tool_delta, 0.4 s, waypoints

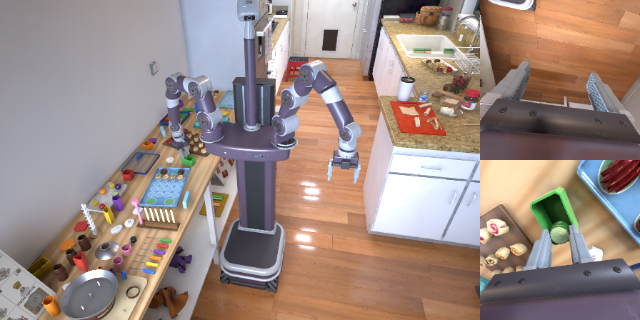R -389 1089 1619, 9 99 12, -69 15 -71, 31. L 390 860 1055, 0 100 0, 97 0 -23, 94. Base. Camera 1154, -3 58 82, 100 5 0

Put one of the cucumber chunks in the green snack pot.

R500500499500500500512 L500500500500500500500 B500500500
